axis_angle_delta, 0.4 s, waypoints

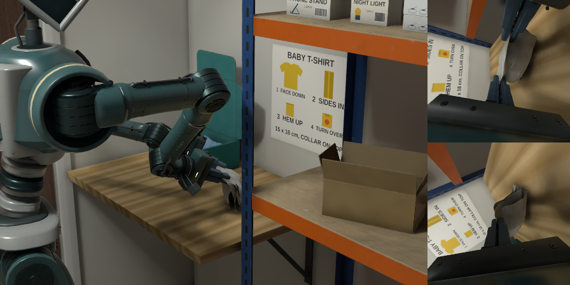R 514 -7 98, 92 2 -40, -40 19 -90, 3. L 551 77 97, 74 -51 -43, -40 19 -90, 3. Base. Camera -309 -1460 754, 45 83 -31, 88 -48 -1

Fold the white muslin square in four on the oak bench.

right position: -1.8 0.8 -1.4; rotation: 0.42 0.91 0.00 4.2; gripper: 0.0
left position: -1.7 0.8 -1.3; rotation: 0.47 0.88 0.01 4.3; gripper: 0.4
